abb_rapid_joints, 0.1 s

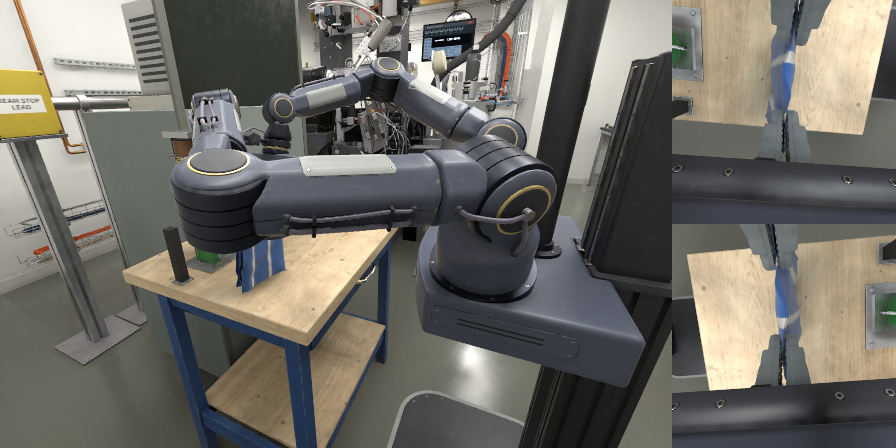R joints -5 61 42 72 -45 64 -38, 538 82 1016, 2 29 -96, 100 0 2, 4. L joints 38 74 90 85 -81 97 -44, 538 166 1018, 2 -20 -98, -100 0 -2, 4. Torso joints 583. Base. Camera 70 653 1247, 42 -83 -37, -90 -44 -3
T_ROB_R: MoveAbsJ [-4.7,61.3,42.1,71.7,-44.9,64.1,-38.4], vmax, fine, tool0;
T_ROB_R: g_MoveTo 3.9;
T_ROB_L: MoveAbsJ [37.8,74.2,90.1,84.8,-81.4,96.9,-43.6], vmax, fine, tool0;
T_ROB_L: g_MoveTo 3.5;
Set_torso [583.4];
Set_base [0.0,0.0,0.0];

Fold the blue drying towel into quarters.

T_ROB_R: MoveAbsJ [-4.5,61.0,40.6,78.0,-48.7,57.3,-34.1], vmax, fine, tool0;
T_ROB_R: g_MoveTo 2.5;
T_ROB_L: MoveAbsJ [42.1,75.8,89.6,91.3,-84.6,93.5,-42.1], vmax, fine, tool0;
T_ROB_L: g_MoveTo 3.3;
Set_torso [586.3];
